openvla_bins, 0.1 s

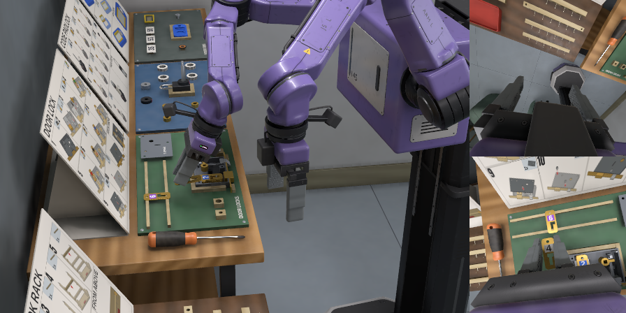R -119 41 1734, -45 80 41, -12 -50 86, 25. L 86 69 1341, 1 86 51, -27 -49 83, 94. Base. Camera 993, -1 -86 -51

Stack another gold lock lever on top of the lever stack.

135 122 139 128 126 131 0 128 128 128 128 128 128 255 128 128 128
